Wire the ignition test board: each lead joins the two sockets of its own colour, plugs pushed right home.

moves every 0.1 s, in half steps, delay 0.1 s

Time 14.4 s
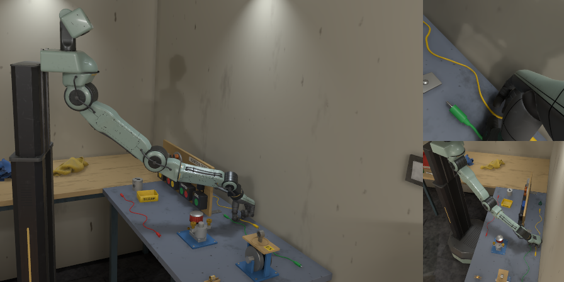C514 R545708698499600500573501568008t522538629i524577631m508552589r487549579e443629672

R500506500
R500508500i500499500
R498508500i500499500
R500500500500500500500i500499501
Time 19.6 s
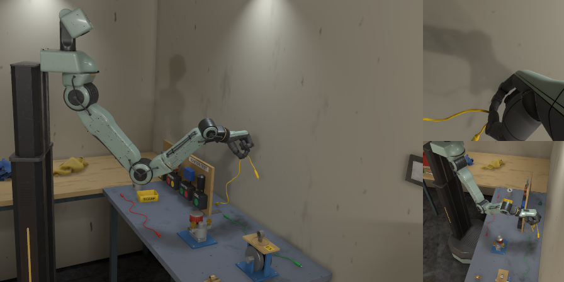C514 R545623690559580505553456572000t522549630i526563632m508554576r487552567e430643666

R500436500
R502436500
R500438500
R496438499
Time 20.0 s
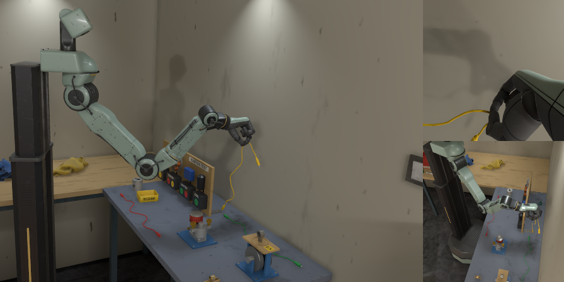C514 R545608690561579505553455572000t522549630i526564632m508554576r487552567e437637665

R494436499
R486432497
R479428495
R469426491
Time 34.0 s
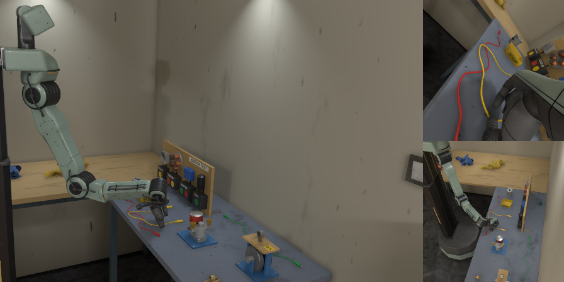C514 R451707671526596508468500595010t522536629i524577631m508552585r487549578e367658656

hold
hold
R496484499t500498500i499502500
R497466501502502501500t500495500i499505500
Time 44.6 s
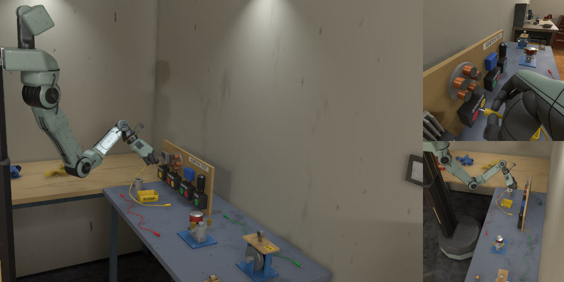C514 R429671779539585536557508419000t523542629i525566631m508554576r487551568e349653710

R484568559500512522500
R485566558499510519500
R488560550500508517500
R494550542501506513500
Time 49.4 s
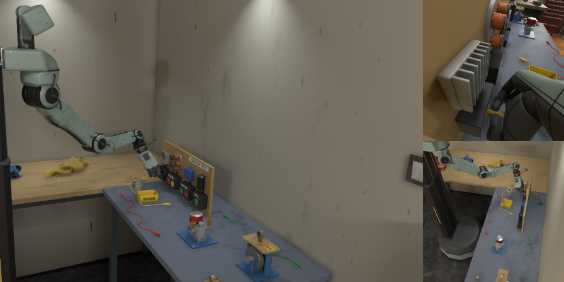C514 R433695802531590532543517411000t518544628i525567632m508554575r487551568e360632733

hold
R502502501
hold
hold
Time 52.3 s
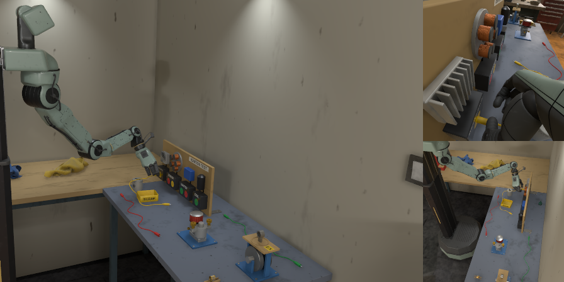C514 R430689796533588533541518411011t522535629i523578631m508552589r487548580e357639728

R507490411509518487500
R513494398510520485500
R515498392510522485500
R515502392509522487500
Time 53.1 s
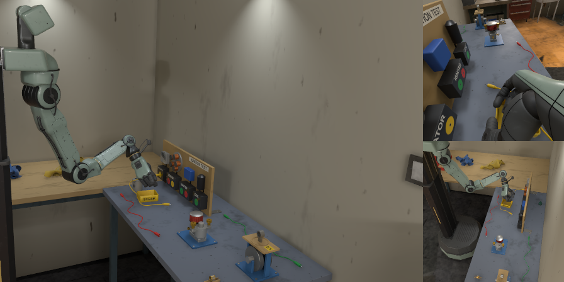C514 R436689752555578529517524404011t522535629i523578631m508552590r487548580e348659698

R515532406496520502500
R514528415496518502500
R509522436496514502500
R505514460497510501500
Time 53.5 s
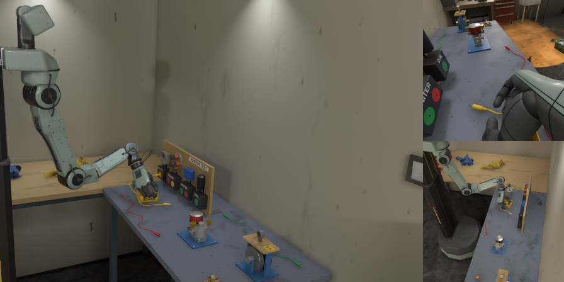C514 R439696732557580520503522403011t522535629i523578631m508552590r487548580e346662689

R502508479
hold
hold
hold
R511506502498502503500
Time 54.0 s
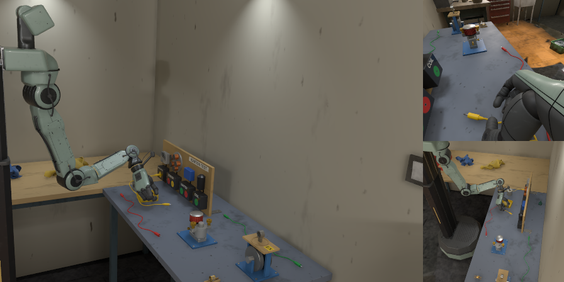C514 R440697728558580517500521402011t522535629i523578631m508552590r487548580e346663686

R524512504497504508500
R538520504495504511500
R548526504493506514500
R544528503494506513500
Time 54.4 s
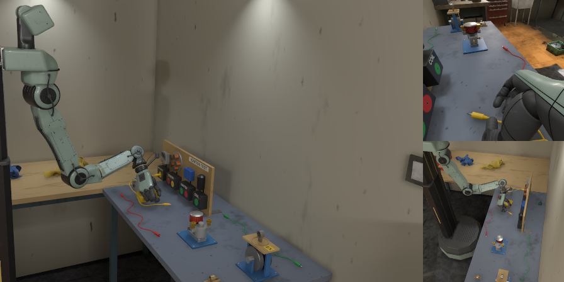C514 R444700728554583514497519402011t522535629i523578631m508552590r487548580e351661691

R532526502496504509500
R519522501
R509518501
R503516499
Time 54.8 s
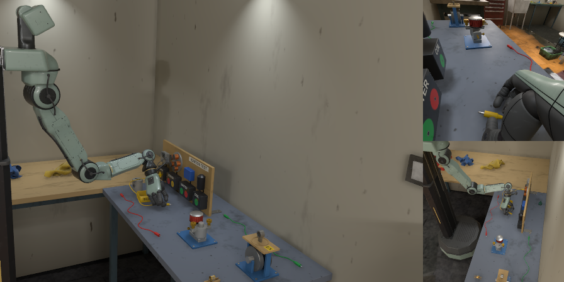C514 R452706729548587509492515401011t522535629i523578631m508552590r487548580e360656696

R500510500
R500506500
hold
Rt500501500i499499501
Rt500504500i500496501
hold
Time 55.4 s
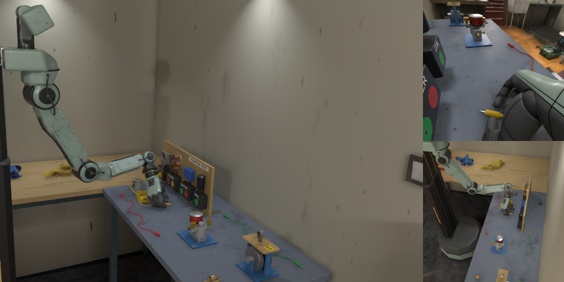C514 R452708728548587509492515401010t522535629i524577630m508552590r487548580e360656696

Rt500504500i500496501
Ri500496501
Ri500496501
Rt500503500i500496501
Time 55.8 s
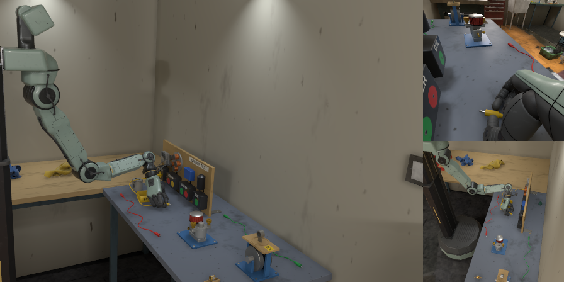C514 R452708728548587509492515401002t522540629i524571630m508552590r487548580e360656696

Rt500504500i500496501
Rt500500499i500501500
Rt500502498i500499499m500500499r500500499
Rt501503497i501497498m500500497r500500497
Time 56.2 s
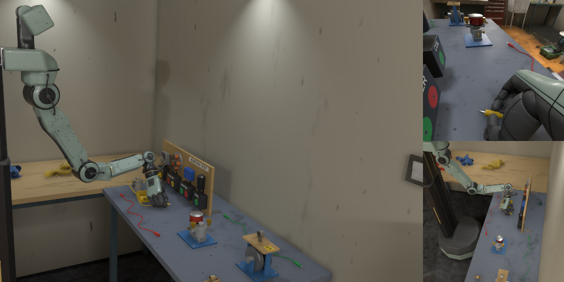C514 R452708728548587509492515401000t522541629i524568631m508552590r487548580e360656696

R500498500m500500496r500500496
R500492500t500504499m500500496r500500496
R500478500t500504499i500496499m500500496r500500497
R500468500t500503499i500497499m500500496r500500497
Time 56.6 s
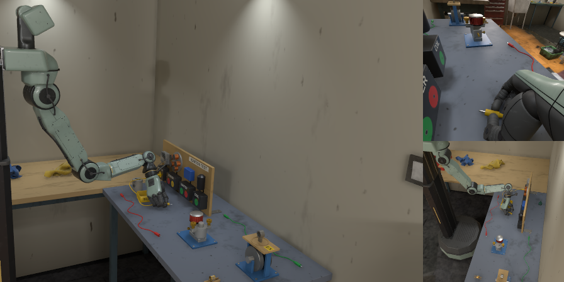C514 R452707729548587510493515401000t523542628i525567630m508553585r487548576e360656696

R500468500t500502499m500500496r500501497
R500476500
R500486500r500501499
hold
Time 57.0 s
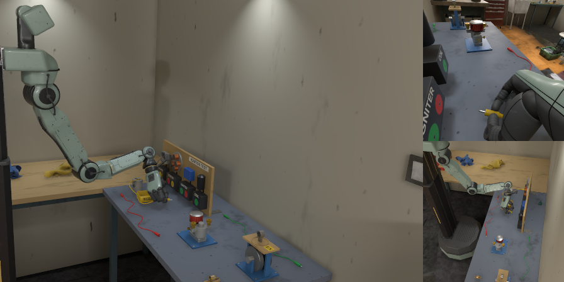C514 R452701728548587510493515401000t522542628i525567631m508553581r487549572e360656696

hold
hold
R503494514502496497500t500503499i501496498r500501499
R508488532504490493500t500504499m500501498r500501498
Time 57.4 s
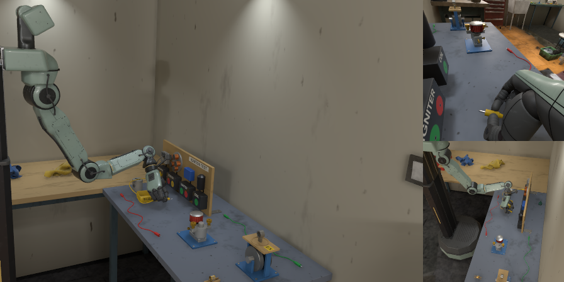C514 R452700729548587510493515401000t522542628i525567631m508553580r487550572e360656696

R513480552507482490500t500505498i501495497m500501497r500501497
R515474571507474486500m500501497
R509474576506470487500r500501498
R499478574506470492500i501494497m500500499
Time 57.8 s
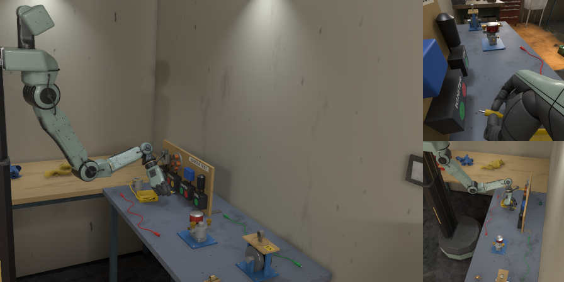C514 R455696742553582522510520402000t522542629i525567631m508554577r487551569e359655698

R479488563500470500500t501506498i501493497m500500499
R458498551496468507500t501505498i501494497
R453504541492470512500i501495497
R461504536492476512500t500505498
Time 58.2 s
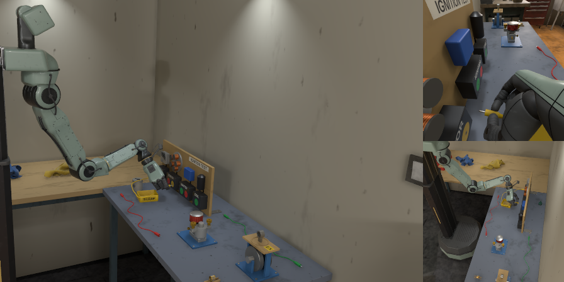C514 R449694756545583532532519407000t523542629i525567631m508554576r487552568e356656700

R483504532493484510500
R505504525497490508500
R513502516
R513500509
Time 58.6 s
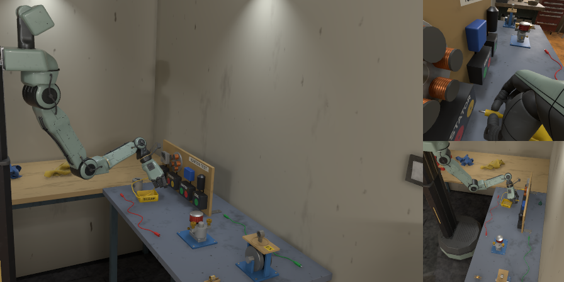C514 R446695763535587533541518411000t522542629i525567631m508554576r487552568e356654703

R509498504
hold
hold
hold
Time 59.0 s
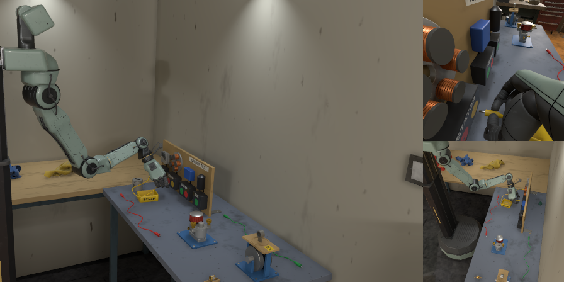C514 R447695763535587534541518411000t522542629i525567631m508554576r487552568e357654704

hold
hold
hold
R504502501498502499500i501494496
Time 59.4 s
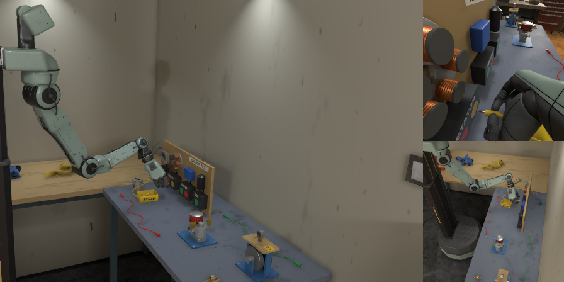C514 R447695763536587534541518411000t522542629i525567631m508554576r487552568e357654704

R508502503498504499500t501508497i502491495
R511500505
R509500504
R507500504
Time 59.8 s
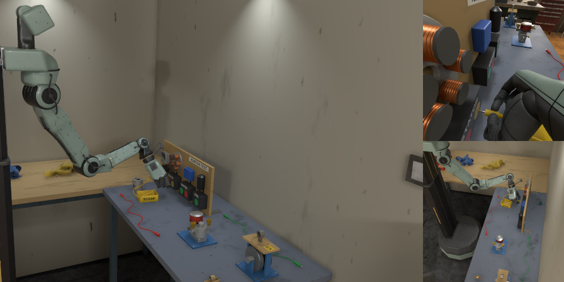C514 R449695764537587532540517410000t523542629i525567631m508554576r487552568e358653705

R505498503
R505500503
R505500503
R503500502t501509496i502490494
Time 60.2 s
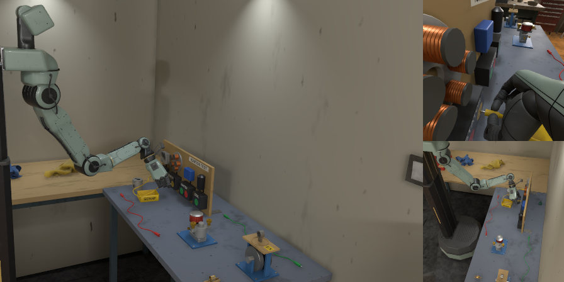C514 R450695764537587532540517410000t522542629i525567631m508554576r487552568e359652706

Rt501511495i502488493
Rt502513494i502487492
Rt502515493i502485491
Rt503516492i503484489
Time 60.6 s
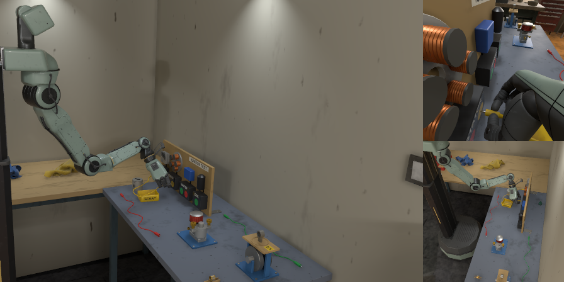C514 R450695765537587533540517410000t522542629i525567631m508554576r487552568e359652706

Rt503518491i503482488
hold
hold
Rt504521488i505479485
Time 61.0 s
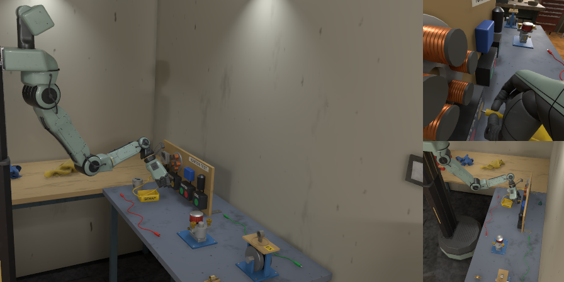C514 R450695765537587533540517410000t522543629i525567631m508554576r487552568e359652706

Rt504523486i505477483
R503500499
R506500502500500500500
R509500504501498498500
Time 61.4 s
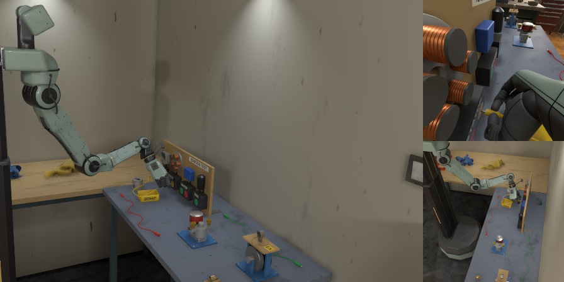C514 R450695765536587533540517410000t522543629i525567631m508554576r487552568e359652707

R512500503
R514500505
R513498506
R514498507500500500500
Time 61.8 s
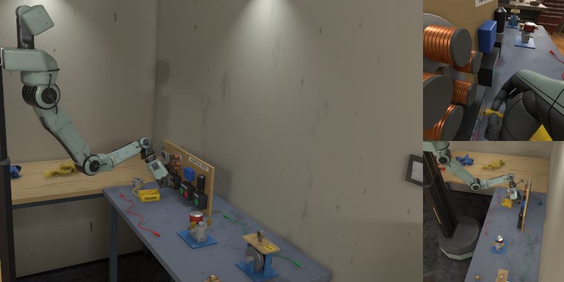C514 R451695765537587533541517410000t522543629i525567631m508554576r487552568e360651707

R517498507
R517498507
R518498510
R521498512
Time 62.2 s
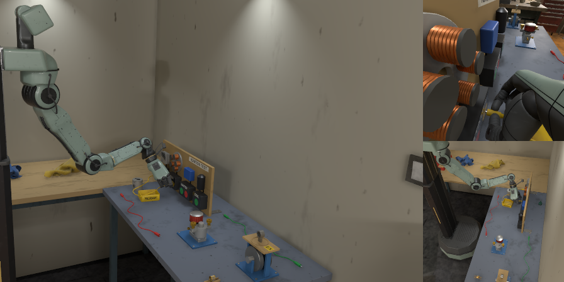C514 R452695766536587533541517410000t520543628i525567631m508554576r487552568e361650708

R522498510
R520498509
R524498511
R525500512
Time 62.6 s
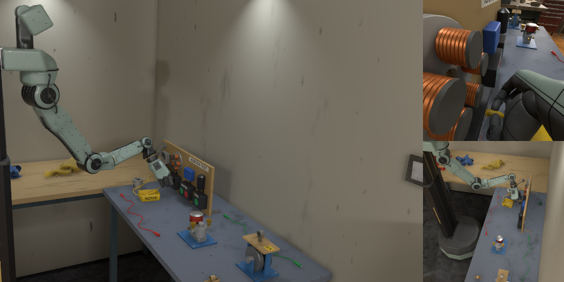C514 R454695767536587533541517410000t518544628i525567631m508554576r487552568e362649709

R528500512
R503502499500500500500
hold
hold
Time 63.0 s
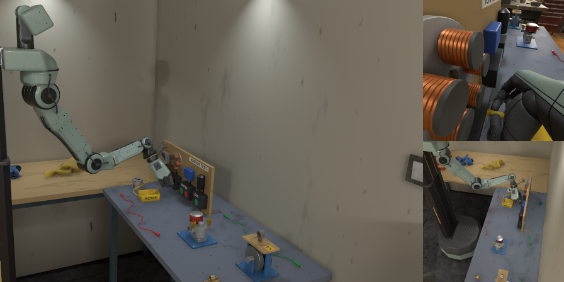C514 R454695767537587533541517410000t518543628i525567631m508554576r487552568e362650709

hold
Rt507523487i504477484
hold
R504500498
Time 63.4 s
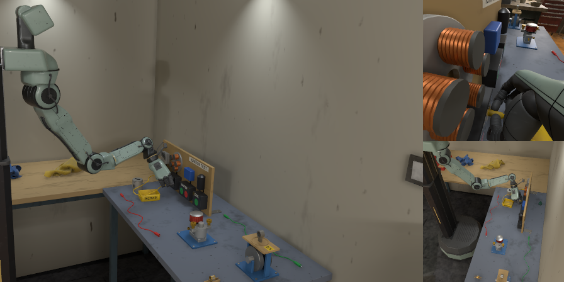C514 R454695767537587533541517410000t518544628i525567631m508554576r487552568e362649709

R499500497
R499500494
Rt507522487i504479484
R498500496
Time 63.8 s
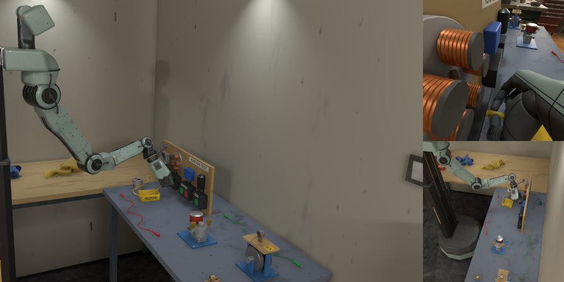C514 R454695767536587533541517410000t518543628i525566632m508554576r487552568e362650708

Rt507524486i504478483
hold
R500500500
hold
hold
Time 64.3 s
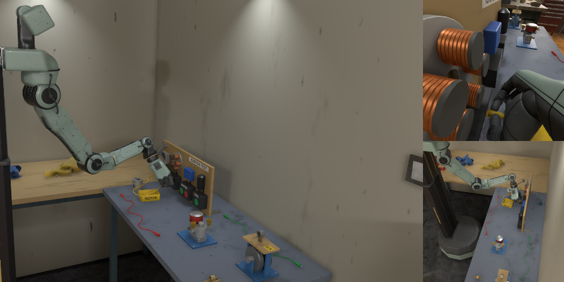C514 R454695767536587533541517410000t518544628i525567632m508554576r487552568e362650709

hold
Rt505516492i503484490
Rt501504498i500496498
Rt500499500i501500500
R498500499i501501500
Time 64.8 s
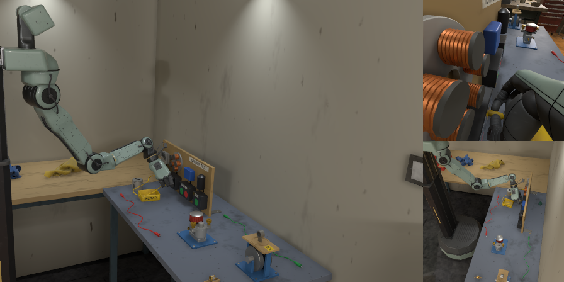C514 R454695767536587533541517410000t518543628i524567632m508554576r487552568e362650709

Rt500499500i500501500
Rt501499500i500501500
Rt501496500i500504500
Rt502492500i499510498m500499505r500498504
Rt503491501i498510498m500498508r500499506
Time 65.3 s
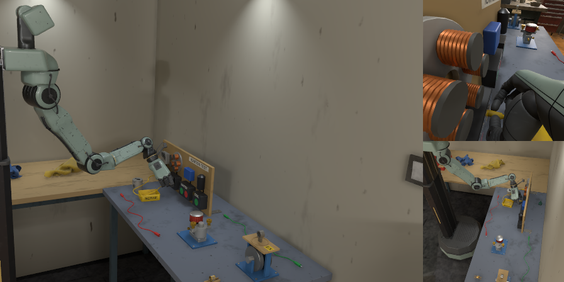C514 R454695767536587533541517410002t518541628i525569632m508554576r487552568e362650708

Rt503496500i499505499m500498509r500499506
R499498497t502501500m500500507r500499506
R494492494i500499500m500501505r500498505
R487484487r500499504
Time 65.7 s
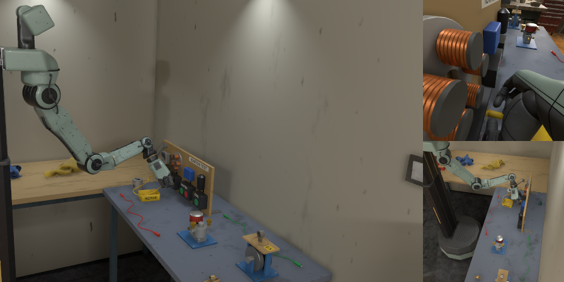C514 R454694766536587533541517410011t522534629i524578631m508552587r487549576e361650708

R480476477501502498500
R477474463502506497500
R480482441502514497500m500500501r500500501
R485492422503522495500
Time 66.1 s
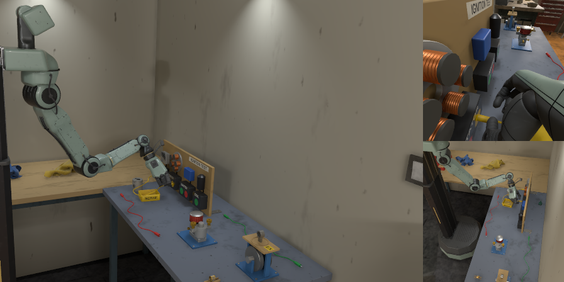C514 R450690761538586533539517410011t522535629i524578630m508553589r487549579e358653704

R488502407504528493500
R489510398506532492500
R490512397506534492500
R490510397504534493500
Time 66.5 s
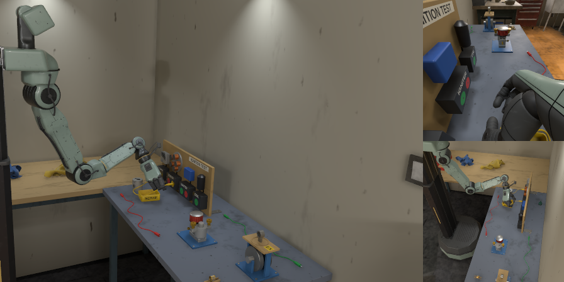C514 R447690741548583528522519404010t522535628i524578630m508553590r487549580e352659693

R490510397504534493500
R490512397503532492500
R492510398503532492500
R492510398502534497500
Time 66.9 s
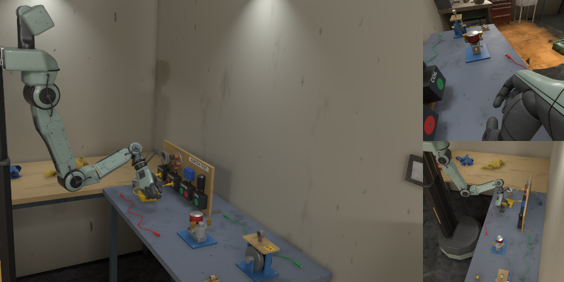C514 R445692715560579516496523403010t522535628i524578630m508553590r487549580e345664681

R492510398501534498500
R492510398500532500500
R492508401501532503500
R493510399499534504500
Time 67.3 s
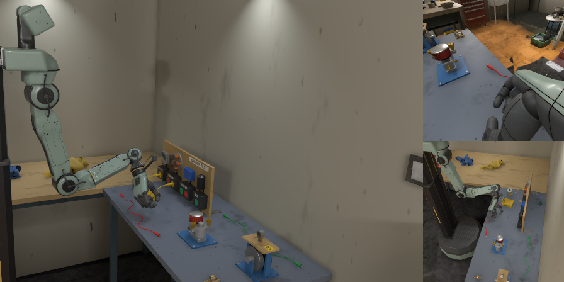C514 R443694694563578504475525406010t522535628i524578630m508553590r487549580e343665676

R493508399501534503500
R493508399501532503500
R494508405499530502500
R494508416499528502500
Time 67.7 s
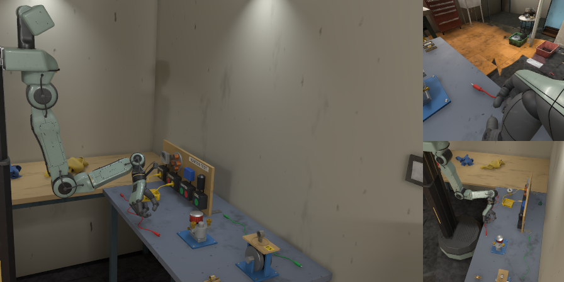C514 R442696671560579490452525416010t522535628i524578630m508553590r487549580e343666672

R495506439499520502500
R499502463499512502500
R500500486499506502500
hold
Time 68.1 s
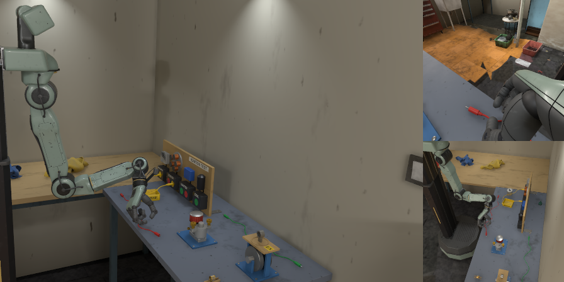C514 R440697656557580481439525424010t522535628i524578630m508553590r487549580e344666670

R500500500
hold
R504502498
R510506492499500504500
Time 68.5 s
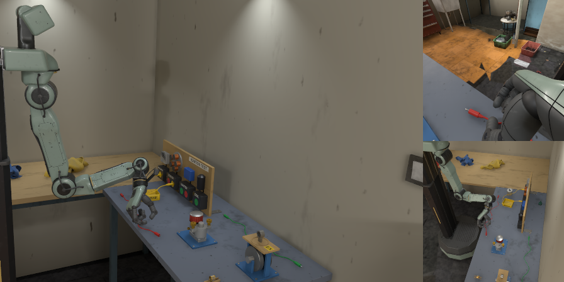C514 R440697656556580480439524425010t522535628i524578630m508553590r487549580e344666670

R520512485499498509500
R531520475500498514500
R536528469499498516500
R533528472499498512500
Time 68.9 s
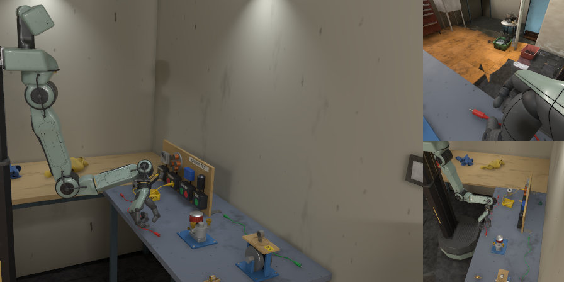C514 R444700652551584480438520424010t522535628i524578630m508553590r487549580e350664670

R523526480502498508500
R513522487
R506518494
R501514498
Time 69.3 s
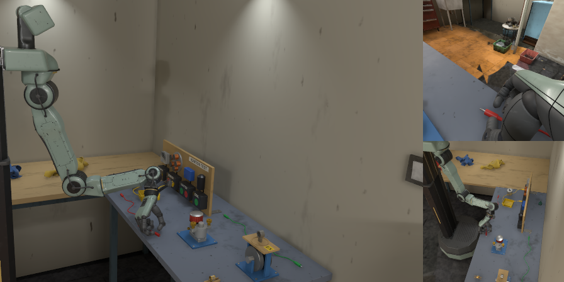C514 R450706647545587481438516423010t522535628i524578630m508553590r487549580e356662670

R500510500
hold
hold
Rt500502500i499499501
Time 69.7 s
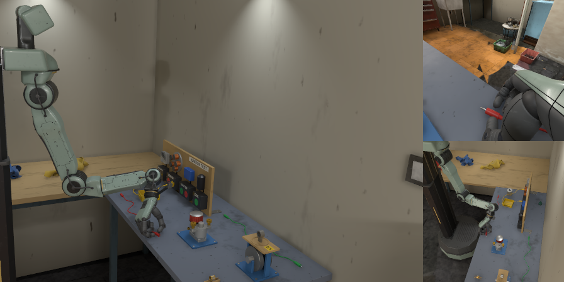C514 R450708647545587481438516423010t522535628i524577629m508553590r487549580e356662670

R499504502500500500500t501504500i500496501
Rt500504500
Rt500503500i500496501
Rt500502500i500496501
Ri500496501
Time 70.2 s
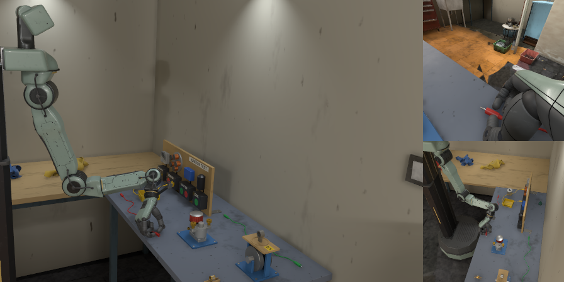C514 R450708647545587481438515423003t522540629i524571630m508553590r487549580e356662670

R500504500500500500500t500503500i500496501
Rt500504500i501495500
Rt500500499i500500499
Rt500502498i500498498m500500498r500500498
